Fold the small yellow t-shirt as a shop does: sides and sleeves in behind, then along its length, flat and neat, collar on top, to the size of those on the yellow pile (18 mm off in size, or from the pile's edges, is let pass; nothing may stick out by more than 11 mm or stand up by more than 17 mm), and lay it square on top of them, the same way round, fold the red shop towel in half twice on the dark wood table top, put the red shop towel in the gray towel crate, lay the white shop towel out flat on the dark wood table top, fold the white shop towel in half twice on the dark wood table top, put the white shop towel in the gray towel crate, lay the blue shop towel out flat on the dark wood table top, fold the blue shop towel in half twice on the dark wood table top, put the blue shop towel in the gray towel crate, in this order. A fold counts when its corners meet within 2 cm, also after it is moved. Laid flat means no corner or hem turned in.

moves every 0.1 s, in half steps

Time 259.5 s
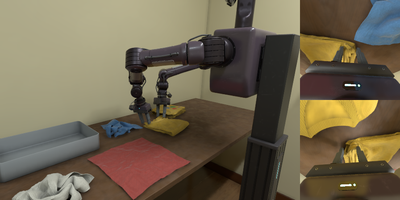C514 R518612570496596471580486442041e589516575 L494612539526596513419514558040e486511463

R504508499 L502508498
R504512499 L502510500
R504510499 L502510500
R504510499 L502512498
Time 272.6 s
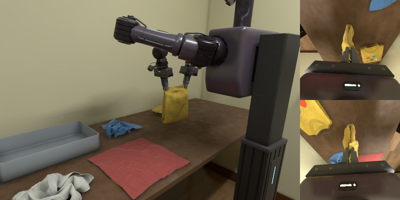C514 R553557554480597484562500422005e638483584 L522557530519597515438500579007e477483453

B501523431
B502524427
B502525425
B502525425
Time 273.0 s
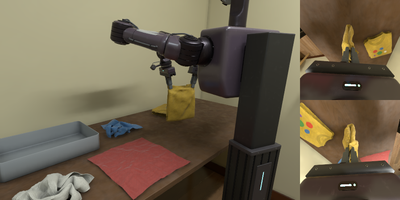C514 R566557558476597490541500409005e654483568 L530557542522597510460500591007e468483476

B501524426
B501522431
B501520438
B501518447
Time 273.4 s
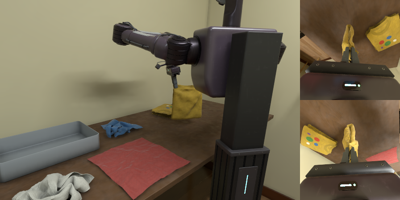C514 R578557559475597495521500402005e667483550 L539557550524597505479500598006e465483499

B501515456
B501511467
B500506480
B500502492
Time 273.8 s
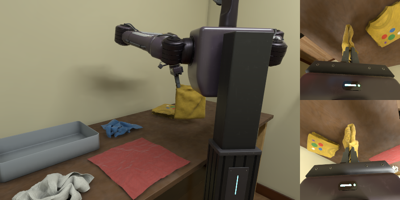C514 R582557559475597497513500401005e671483541 L543557554524597503487500599006e465483511

hold
hold
hold
L500500498
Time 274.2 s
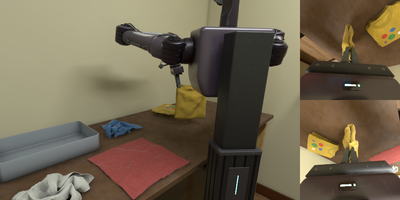C514 R583557559474597497513500401005e671483541 L544557554524597503487500599006e466483511

hold
hold
hold
hold
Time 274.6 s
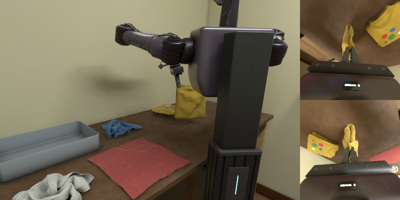C514 R583557559475597497513500401005e671483541 L544557554524597503487500599006e466483511

hold
R505496507502504500500 L504496511502502500500
R509492518504506501500 L509494526504506503500
R515490529506508501500 L514490543507508503500
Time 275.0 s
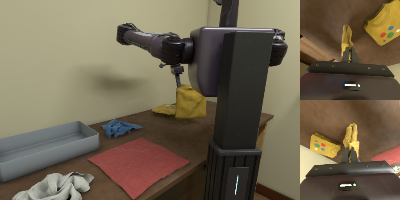C514 R584556562474597500510502401005e672483540 L545556558523597504490498600006e467482513

R517490538508510500500 L516488556509510504500
R516488542510512500500 L513488560509512504500
R512488543510514502500 L511490559509512504500
R508488542510514502500 L509490559511510504500
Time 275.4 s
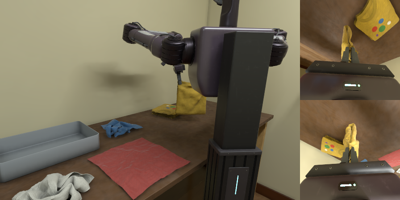C514 R587554572474596508501509400005e674482539 L548554572521597509499491600006e474480519

R506490542510512500500 L507490558511510504500e536486525
R504490542510512500500 L505490558509512504500e533484521
R502492541510512502500 L503492556509512504500
R500492541510512502500 L502492555511510504500
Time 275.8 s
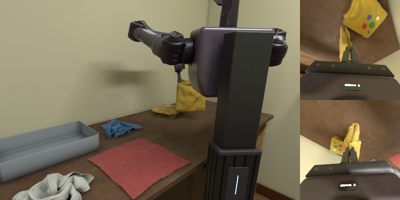C514 R588553581474595517492516402005e673482539 L549553585519597514508484598006e481477524

R500492541510512500500e487492506 L499492557511510504500
R496494540510512500500 L498494555509512504500
R492494539510512502500 L494494554509512504500
R491494537508514502500 L492494553509512504500
